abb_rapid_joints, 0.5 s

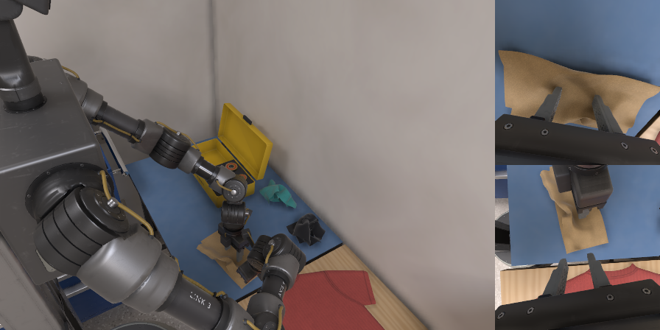R joints 34 31 -54 90 -67 -30 20, 450 -153 103, 7 37 -93, 98 15 13, 34. L joints 49 -10 -86 36 -60 -31 137, 469 -10 16, 0 0 -100, 19 -98 0, 54. Torso joints 932. Base. Camera 88 -672 1072, 41 64 -65, 85 -52 3
T_ROB_R: MoveAbsJ [33.5,30.9,-54.5,90.1,-67.4,-30.4,20.2], vmax, fine, tool0;
T_ROB_R: g_MoveTo 34.5;
T_ROB_L: MoveAbsJ [48.9,-9.6,-86.0,36.1,-60.2,-30.8,136.5], vmax, fine, tool0;
T_ROB_L: g_MoveTo 54.1;
Set_torso [931.5];
Set_base [0.0,0.0,0.0];

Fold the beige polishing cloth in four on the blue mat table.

T_ROB_R: MoveAbsJ [33.6,30.9,-54.4,90.2,-67.5,-30.3,20.3], vmax, fine, tool0;
T_ROB_L: MoveAbsJ [49.3,1.3,-84.1,56.2,-67.6,-35.3,146.3], vmax, fine, tool0;
T_ROB_L: g_MoveTo 36.1;
Set_base [0.1,0.0,0.0];
